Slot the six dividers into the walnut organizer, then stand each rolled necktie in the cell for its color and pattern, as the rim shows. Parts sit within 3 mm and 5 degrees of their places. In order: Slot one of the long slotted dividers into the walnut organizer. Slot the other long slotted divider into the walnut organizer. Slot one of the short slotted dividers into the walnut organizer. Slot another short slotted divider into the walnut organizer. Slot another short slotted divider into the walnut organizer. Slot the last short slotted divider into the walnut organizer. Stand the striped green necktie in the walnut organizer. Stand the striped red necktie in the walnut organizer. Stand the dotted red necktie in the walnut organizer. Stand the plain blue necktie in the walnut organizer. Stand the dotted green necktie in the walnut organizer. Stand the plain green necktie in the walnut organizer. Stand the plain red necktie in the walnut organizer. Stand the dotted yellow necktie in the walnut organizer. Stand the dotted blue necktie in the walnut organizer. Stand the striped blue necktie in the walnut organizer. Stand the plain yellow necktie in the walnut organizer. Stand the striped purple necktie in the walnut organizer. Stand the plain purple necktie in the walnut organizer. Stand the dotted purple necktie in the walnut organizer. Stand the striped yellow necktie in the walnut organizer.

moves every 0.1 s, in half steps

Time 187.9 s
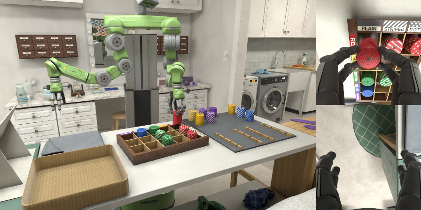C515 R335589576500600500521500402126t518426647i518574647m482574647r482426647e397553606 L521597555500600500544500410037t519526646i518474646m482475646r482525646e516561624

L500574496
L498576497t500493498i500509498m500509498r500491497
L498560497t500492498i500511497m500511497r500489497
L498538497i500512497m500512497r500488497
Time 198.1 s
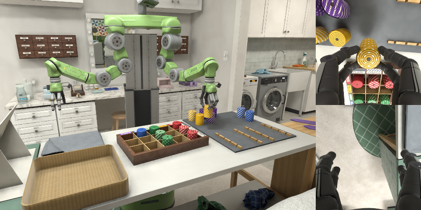C515 R335589576500600500521500402126t518426647i518574647m482574647r482426647e397553606 L569591563501600501544500410035t519526645i518475646m482475646r482526646e526551621

L426502413
L426502413
L424504414
L424504414
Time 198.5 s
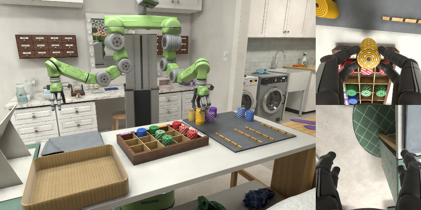C515 R335589576500600500521500402126t518426647i518574647m482574647r482426647e397553606 L553591546501600501544501410035t519526645i518475646m482475646r482526646e525551611

L424502414
L426502413
L424504414
L424504414
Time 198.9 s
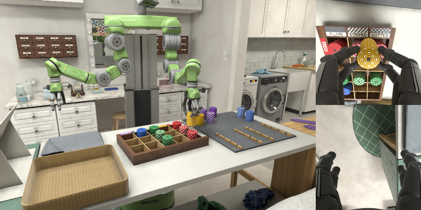C515 R335589576500600500521500402126t518426647i518574647m482574647r482426647e397553606 L537591529501600501544501410035t519526645i518475646m482475646r482526646e522550598

L425508416
L427512420
L443520436
L466524457
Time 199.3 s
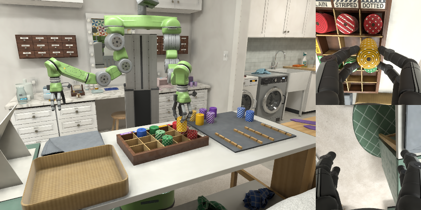C515 R335589576500600500521500402126t518426647i518574647m482574647r482426647e397553606 L523593514501600501544501410035t519526645i518475646m482475646r482526646e518547585

L485524478
hold
hold
L499504494498500501500
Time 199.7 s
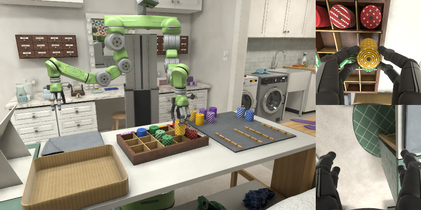C515 R335589576500600500521500402126t518426647i518574647m482574647r482426647e398553606 L521596511500600500544500410035t519526645i518475646m482475646r482526646e517548584

hold
hold
L499530494
L502558495
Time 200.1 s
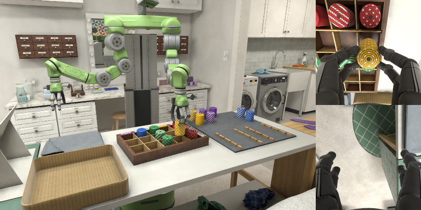C515 R335589576500600500521500402126t518426647i518574647m482574647r482426647e397553606 L521597511500600500544500410035t519526645i518475646m482475646r482526646e517549584

L500578496
L499578494
L498564497
L498542497
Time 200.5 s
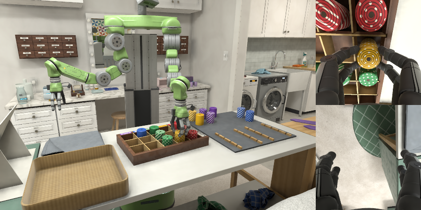C515 R335589576500600500521500402126t518426647i518574647m482574647r482426647e397553606 L521612511500600500544500410035t519526645i518475646m482475646r482526646e517554585

L499522494
hold
hold
hold
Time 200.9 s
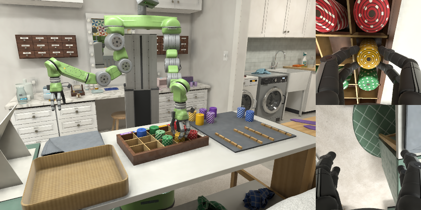C515 R335589576500600500521500402126t518426647i518574647m482574647r482426647e397553606 L521614511500600500544500410035t519526645i518475646m482475646r482526646e517555585

hold
hold
L500506496
L502508495
hold
L499508494
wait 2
L500508496t500496499i500506498m500507498r500493498
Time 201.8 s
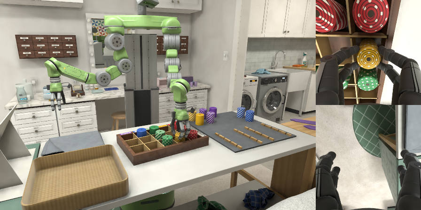C515 R335589576500600500521500402126t518426647i518574647m482574647r482426647e397553606 L521614511500600500544500410036t519526645i518474646m482475646r482526646e517555585

Lt500499500i500501500m500501500r500499500
Lt500501500i500499500m500499500r500501500
Lt500502500i500499500m500499500r500501500
Lt500502500i500499500m500499500r500502500
Lt500502500i500498500m500498500r500502500
Lt500504500i500496500m500496500r500504500
Lm500496500
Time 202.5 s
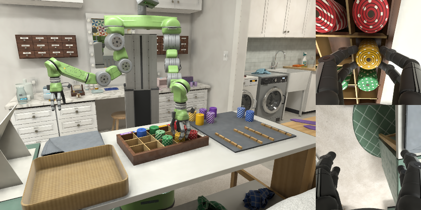C515 R335589576500600500521500402126t518426647i518574647m482574647r482426647e397553606 L521614511500600500544500410042t519529646i518472646m482472646r482529646e517555585

Lt500502500i500497500
Li500498500m500497500
L500494496t500501501i500498501r500501501
L500470496
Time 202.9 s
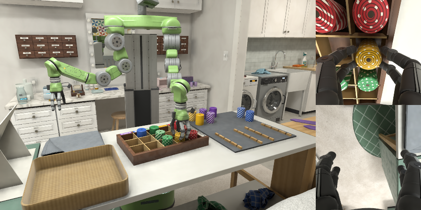C515 R335589576500600500521500402126t518426647i518574647m482574647r482426647e397553606 L521614511500600500544500410048t519532646i518468646m482468646r482532646e517555585

L509450504t500501501
L533444525r500501500
L559456547
L576478561
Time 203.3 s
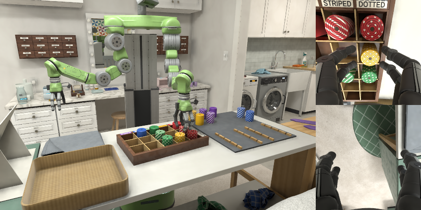C515 R335589576500600500521500402126t518426647i518574647m482574647r482426647e397553606 L528603516500600499544499410050t519533647i518467647m482467646r482533647e520554590

L584496567503498501500
L586504571
L587506568502498499500
L585506569
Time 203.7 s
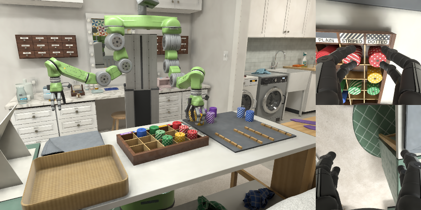C515 R335589576500600500521500402126t518426647i518574647m482574647r482426647e397553606 L546602532499600499546499411050t519533647i518467647m482467646r482534647e525557601

L585504569502498499500
L586504571
L586504571502498499500
L586504571
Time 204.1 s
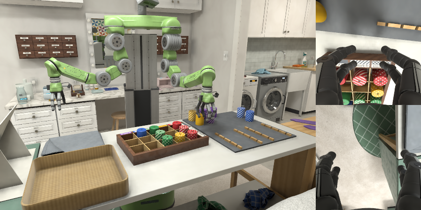C515 R335589576500600500521500402126t518426647i518574647m482574647r482426647e397553606 L565602547499600499547499412050t519533647i518467647m482467646r482534647e529557611

L587504568503498498500
L585506569
L585504569502498499500
L586504571
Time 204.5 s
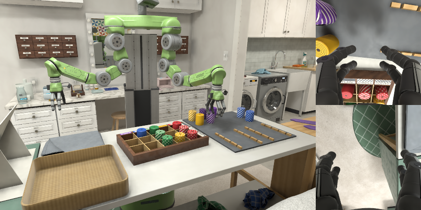C515 R335589576500600500521500402126t518426647i518574647m482574647r482426647e397553606 L583602563499600499548500412050t519533647i518467647m482467646r482534647e533557617

L587502568501498497500
L585502569
L585502569502498499500
L585502569
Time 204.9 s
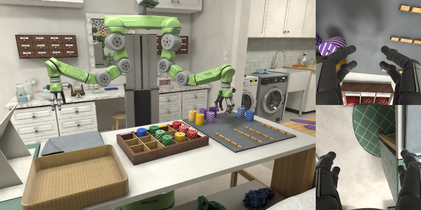C515 R335589576500600500521500402126t518426647i518574647m482574647r482426647e397553606 L599602576499600499549500413050t519533647i518467647m482467646r482534647e539555619

L585502569502498499500
L585502569
L585500569501498497500
L586500571
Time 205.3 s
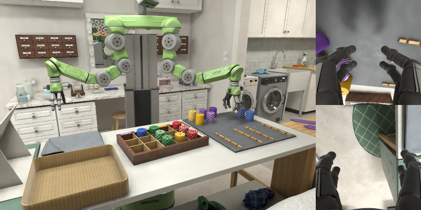C515 R335589576500600500521500402126t518426647i518574647m482574647r482426647e397553606 L618602592499600500550500413050t519533647i518467647m482467646r482534647e549553621

L585500569501498497500
L585500569
L583500570502498499500
L583500570
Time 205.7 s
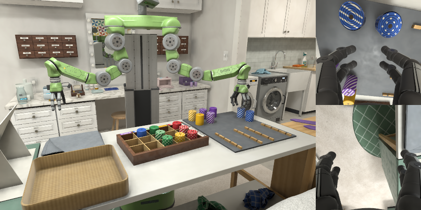C515 R335589576500600500521500402126t518426647i518574647m482574647r482426647e397553606 L639602609499600500551500414050t519533647i518467647m482467646r482534647e563548624

L582500568501498497500
L580500565
L568498556501498497500
L545498539
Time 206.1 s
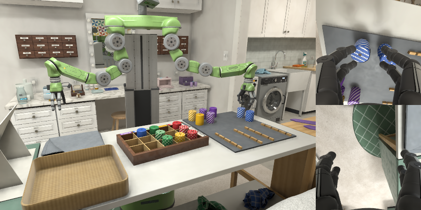C515 R335589576500600500521500402126t518426647i518574647m482574647r482426647e397553606 L656602624499600500552500415050t519533647i518467647m482467646r482534647e578540629

L523498521
L508498507
L499498498
hold
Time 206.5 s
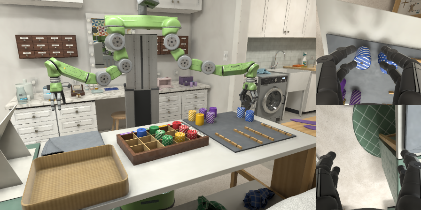C515 R335589576500600500521500402126t518426647i518574647m482574647r482426647e397553606 L660602627500600500552500415050t519533647i518467647m482467646r482534647e581538630

hold
B501499497
B505497485
L494500497 B510493471
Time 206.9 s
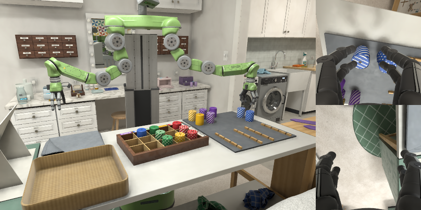C515 R334589578500600500519500402126t518426647i518574647m482574647r482426647e396553606 L659602623500600500551500414050t519533647i518467647m482467646r482534647e580538628

B512492464
B510493471
hold
hold
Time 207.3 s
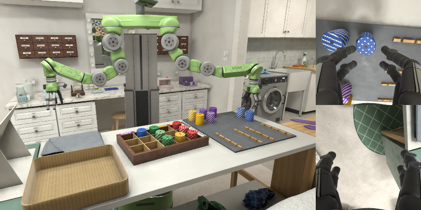C515 R326590582500600501512501401126t518426647i518574647m482574647r482426647e391553607 L654602602500600500544500410050t519533647i518467647m482467646r482534647e576538614

hold
hold
hold
hold
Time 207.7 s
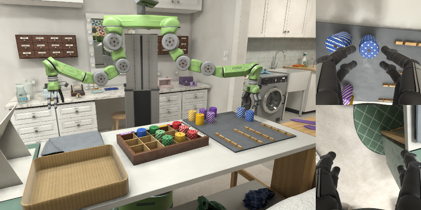C515 R328589584500600500512500401126t518426647i518574647m482574647r482426647e391553607 L656602605500600499544500410050t519533647i518467647m482467646r482534647e577538615

hold
hold
hold
hold
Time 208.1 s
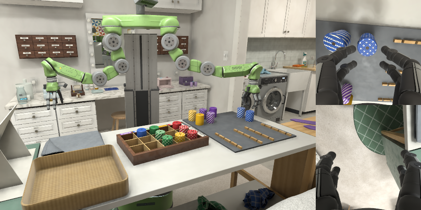C515 R327589583500600500512500401126t518426647i518574647m482574647r482426647e391553607 L655602603500600500544500410050t519533647i518467647m482467646r482534647e576538614

L499510506
R497504495 L500516507
L498516504
L496512501
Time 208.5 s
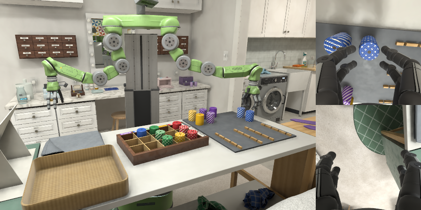C515 R327589583500600500512500401126t518426647i518574647m482574647r482426647e391553607 L656605605500600500544500410050t519533647i518467647m482467646r482534647e577538615

L494508499
hold
hold
hold
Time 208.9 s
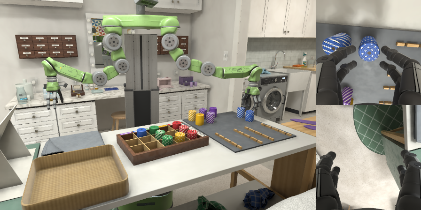C515 R327589583500600500512500401126t518426647i518574647m482574647r482426647e391553607 L656606605500600500544500410050t519533647i518467647m482467646r482534647e577538615

R496506498
hold
L493498497
L493496497
hold
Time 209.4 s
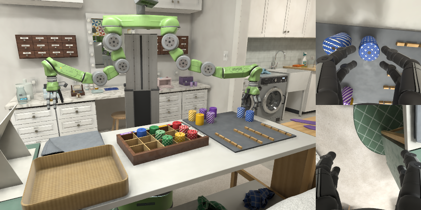C515 R327589583500600500512500401126t518426647i518574647m482574647r482426647e391553607 L656605605500600500544500410050t519533647i518467647m482467646r482534647e577538615

hold
L494500499
hold
L493508497
L492526496
L493540493
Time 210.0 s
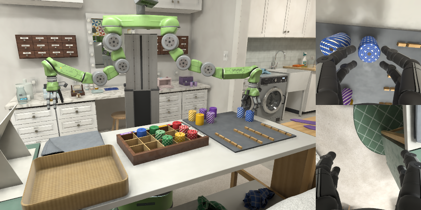C515 R327589583500600500512500401126t518426647i518574647m482574647r482426647e391553607 L655609605500600500544500410050t519533647i518467647m482467646r482534647e577539615

L494538495
L495528496
hold
hold
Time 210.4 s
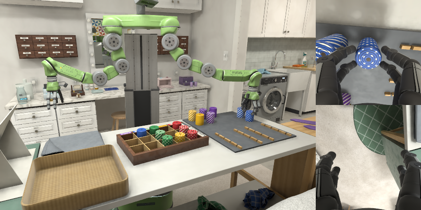C515 R327589583500600500512500401126t518426647i518574647m482574647r482426647e391553607 L655614604499600500544500410050t519533647i518467647m482467646r482534647e578540615

hold
hold
Lt500495500i500505500m500504501r500495500
hold
Lt500495500i500505500m500505500r500495500
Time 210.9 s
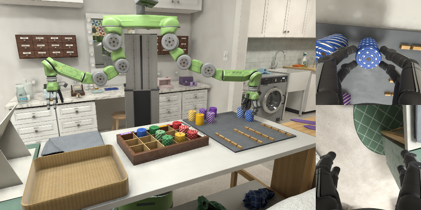C515 R327589583500600500512500401126t518426647i518574647m482574647r482426647e391553607 L655614604500600500544500410046t519531647i518469647m482468647r482532647e577540615

Lt500495500i500505500m500505500r500495500
Lt500494500i500502500m500505500r500495500
Lt499500500i500500499m500501500r500498500
Lt500496498i500507498m500506498r500495498
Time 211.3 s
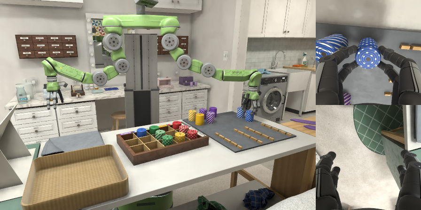C515 R327589583500600500512500401126t518426647i518574647m482574647r482426647e391553607 L655613604500600500544500410041t518527647i518471647m482472647r482528647e577540615

Lt500493497i500513496m500512496r500490497
Lt500492498i500512497m500511497
hold
L494490499i500509498
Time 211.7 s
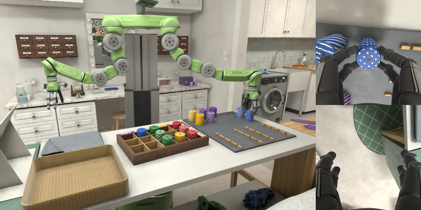C515 R327589583500600500512500401126t518426647i518574647m482574647r482426647e391553607 L655614604500600500544500410036t519526646i518474646m482474646r482526646e577541615

L494466499m500508498
L492440499
L487414495
L471410483t500492498i500511498m500511498r500489498
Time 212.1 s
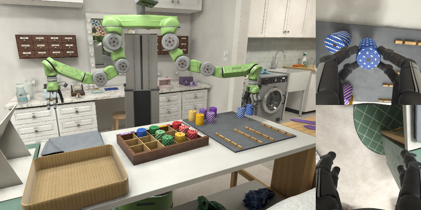C515 R327589583500600500512500401126t518426647i518574647m482574647r482426647e391553607 L655602604500600500544500410036t519525646i518474646m482474646r482526646e576539615

L445432463t500491497i500513497m500512497r500488497
L418462445m500513496r500487496
L406484439
L404496435501500502500i500513497
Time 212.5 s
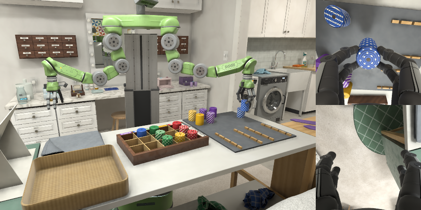C515 R327589583500600500512500401126t518426647i518574647m482574647r482426647e391553607 L638591593501600500544499410034t519525646i518474646m482475646r482525646e564541612

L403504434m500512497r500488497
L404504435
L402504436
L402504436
